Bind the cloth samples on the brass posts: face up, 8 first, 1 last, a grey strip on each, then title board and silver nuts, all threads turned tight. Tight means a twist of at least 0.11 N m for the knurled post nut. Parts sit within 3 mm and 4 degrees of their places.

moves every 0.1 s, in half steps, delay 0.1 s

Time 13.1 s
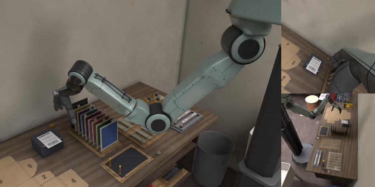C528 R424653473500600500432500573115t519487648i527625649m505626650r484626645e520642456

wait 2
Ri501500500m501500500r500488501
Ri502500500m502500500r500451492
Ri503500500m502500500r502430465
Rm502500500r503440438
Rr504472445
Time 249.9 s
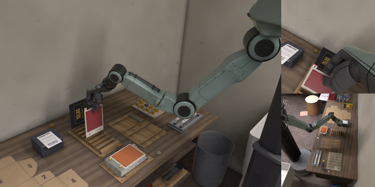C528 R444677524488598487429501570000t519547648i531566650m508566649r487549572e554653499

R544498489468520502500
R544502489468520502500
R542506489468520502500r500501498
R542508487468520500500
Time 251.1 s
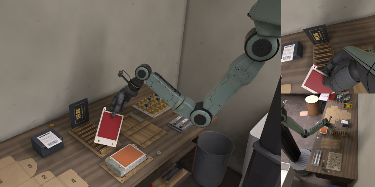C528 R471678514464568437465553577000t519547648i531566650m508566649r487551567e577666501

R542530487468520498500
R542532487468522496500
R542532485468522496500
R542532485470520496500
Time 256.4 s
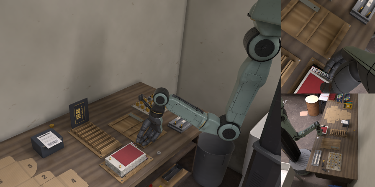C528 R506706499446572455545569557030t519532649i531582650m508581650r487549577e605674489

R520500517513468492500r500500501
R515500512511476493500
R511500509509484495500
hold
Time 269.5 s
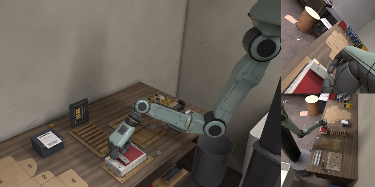C528 R480710474486599506435495424008t523536629i524573630m508553580r487550571e588671489

R500500500
hold
R500500498502500498500
R495500493503500490500
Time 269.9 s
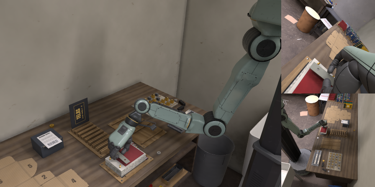C528 R480710474486599506435495424008t523536629i524573630m508553580r487550571e588671489

R487502488504500480500
R484502486507500475500
R484502482507500477500
R484504482506500487500
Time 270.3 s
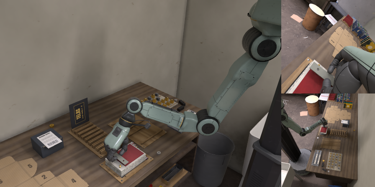C528 R478710472501599510435508424008t523536629i524573630m508553580r487550571e579668488

R486504482
R491506489
R495508493t499503499m500500499
R497508496
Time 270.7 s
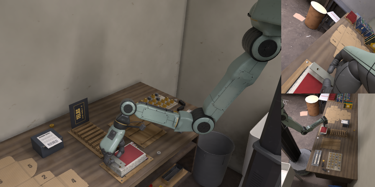C528 R476712469505599512436512424008t523536629i524573630m508553580r487550571e573665487

R498508498498500500500
R500508500496500503500
R500508500493500507500
R502508502491500509500
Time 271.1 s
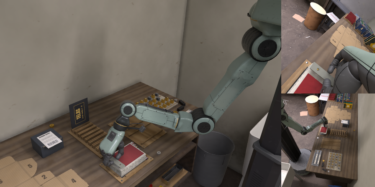C528 R475714468503599510435509424008t523536629i524573630m508553580r487550571e574665487

R502506502489500509500
R502504502
R500502500498500502500
hold
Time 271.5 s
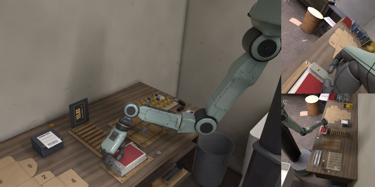C528 R475715468498600504435502424008t523536629i524573630m508553580r487550571e577667488

R500500500
Rt499503499i500497499
Rt500501500i500499500
Rt500499500i500501500
hold
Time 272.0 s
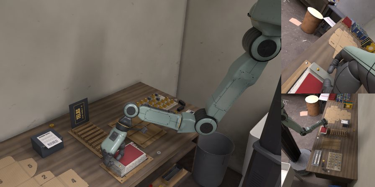C528 R475715468498600504435502424008t523536629i524573630m508553580r487550571e577667488

Rt500498500i500501500
Rt500497500i499504500m500500503r500499502
Rt500495500i499508500m500499506r500499505
Rt500497500m500500507r500499506
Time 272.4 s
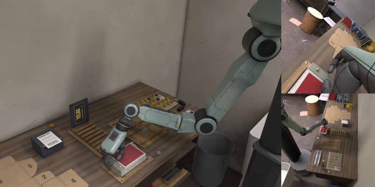C528 R475715468498600504435502424010t523534629i524574630m508553580r487550571e577667488

Rm500500506r500499505
Rm500500504r500499504
R500496500
R502480500500502502500
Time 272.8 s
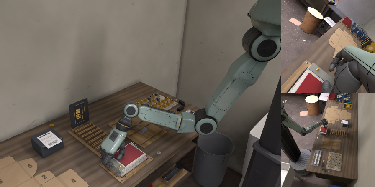C528 R475715468498600504435502424017t523531629i523582630m508553588r487549578e577667488

R502462502500506502500m500500501
R507452507500514500500
R511450511500524498500
R511458511500526500500
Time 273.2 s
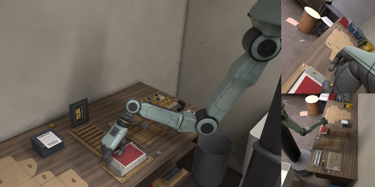C528 R476708469497600504431501428017t523531629i523582630m508552589r487548580e578667488

R509470509500522500500
R503484504
R500496502500504498500
hold
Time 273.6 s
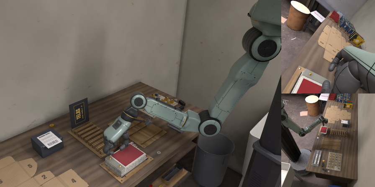C528 R477701470498600504421501439017t523531629i523582630m508552590r487548580e581669488

R500500500500500500500
hold
Rt500497504i500504507m500500505
Rt500486515i501518517m499503524
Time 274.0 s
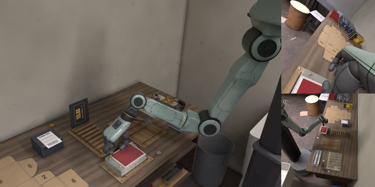C528 R477701470499600504420501440017t523531629i523582630m508552590r487548580e581668488

Rt501472520i503533519m498527549
Rt501466514i504533511m500564552
Rt498471503i507523501m501562533
Rt496484498i506510498m502541511
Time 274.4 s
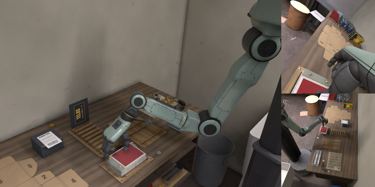C528 R477701470499600504420501439074t523504649i525615651m506578640r487548580e581668488

Rt496492498m501520500
hold
hold
R500500502t500502501i500503499m501500500
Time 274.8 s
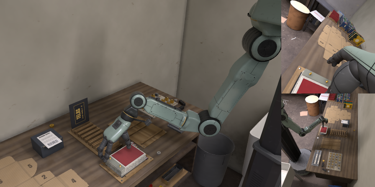C528 R477701470499600504420501439115t519487647i531621651m508624650r487548580e581668488

R493496509500504500500t500509501i500499499m500495500
R486492518500510498500t500512501i500496499m500491500
R474486531498518496500t500513500i500493499m500490500
R465482542498524496500t500511500i500494498m500489500
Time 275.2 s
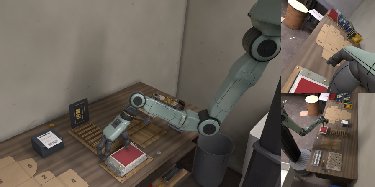C528 R476700473499600504418502442105t519495649i530617652m508621650r487548580e580668488

R462480548498528498500t500511500i500494499m500489500
R462478550498528498500t500511500i500492500m500489500
R462478550498528498500t500511500i500490500m500489500
R460478548498528498500t500511500i500489500m500489500
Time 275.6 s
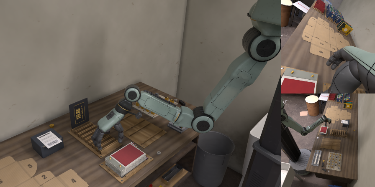C528 R468696483503600502409504460079t519509649i530608650m508607650r487548580e573665491

R460478548498526498500t500510500i500489500m500489500
R462478550498526500500t500509500i500490500m500489500
R462478550498528500500t500508500i500489500m500489500
R462478548500528500500t500508500i500489500m500489500
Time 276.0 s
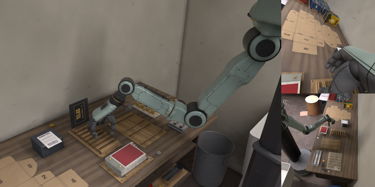C528 R460691493505600499402505479053t519522649i530594650m508593650r487548580e566661494

R462478550500526502500t500509500i500489500m500489500
R462478550498526502500t500509500i500489500m500489500
R462478550498526502500t500510500i500489500m500489500
R464480550500526502500t500510500i500489500m500495500
